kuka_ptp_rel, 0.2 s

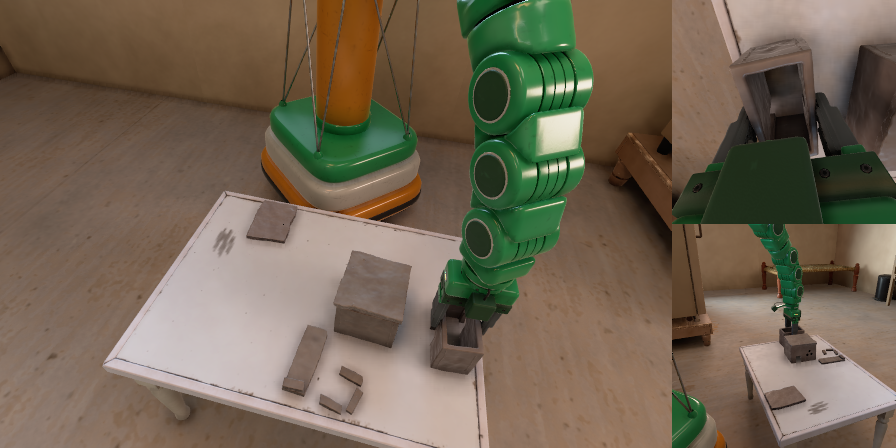R joints 31 37 -7 7 -7 15 29, 729 -249 365, 0 0 -100, -67 -74 0, 64. Camera 867 -604 888, -58 40 -71, 53 84 5

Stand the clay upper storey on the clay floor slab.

PTP_REL {A1 0.10, A2 -0.74, A3 -0.17, A4 0.76, A5 0.50, A6 -0.29, A7 0.08}
GRIP(58.2)
